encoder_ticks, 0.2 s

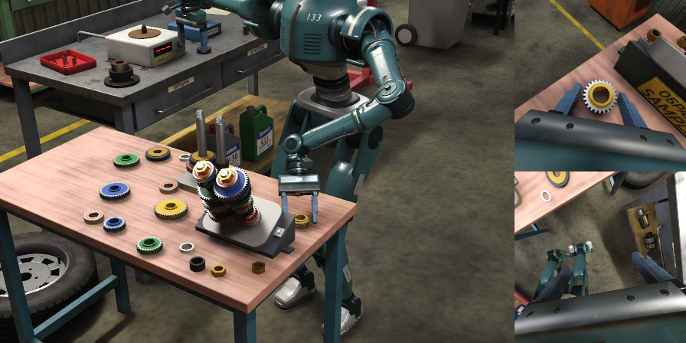R joints 109 89 -81 132 -70 110 -133, 279 -348 302, -1 0 -100, 0 -100 0, 110. L joints 70 53 -106 101 -155 79 120, 501 371 18, 47 53 -70, 75 -66 0, 66. Torso joints 415. Base. Camera 1636 1449 985, -60 -66 -46, -73 68 -2
3285,3057,1123,3548,1248,3300,531,110,2841,2645,838,3193,284,2948,3413,66,415,0,0,2048

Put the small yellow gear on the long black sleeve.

3284,3057,1123,3548,1248,3300,531,110,2841,2643,839,3191,287,2952,3415,26,415,0,0,2048
